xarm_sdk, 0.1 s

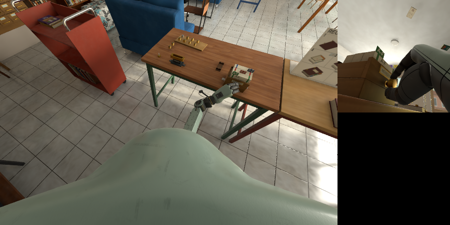R 625 -444 47, 46 -87 -18, -16 -28 95, 10, tips 19 35 149, 21 77 150, 8 52 89, -13 48 80. Base. Camera 96 0 631, 49 0 -87, 0 -100 0
arm.set_servo_cartesian([624.5, -443.5, 46.7, 100.5, -15.2, 25.3])
arm.set_gripper_position(76)
arm.move_thumb(19.1, 34.9, 148.8)
arm.move_index(20.6, 76.6, 150.1)
arm.move_middle(8.4, 52.0, 89.0)
arm.move_ring(-13.4, 48.4, 79.6)
base.move(0.0, 0.0, 0.0)

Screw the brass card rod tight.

arm.set_servo_cartesian([623.9, -443.9, 46.6, 107.9, -24.3, 22.3])
arm.set_gripper_position(0)
arm.move_thumb(21.1, 52.9, 143.8)
arm.move_index(22.6, 62.6, 146.1)
arm.move_middle(8.4, 52.0, 85.0)
arm.move_ring(-13.4, 48.4, 75.6)
base.move(-0.2, 0.0, 0.0)
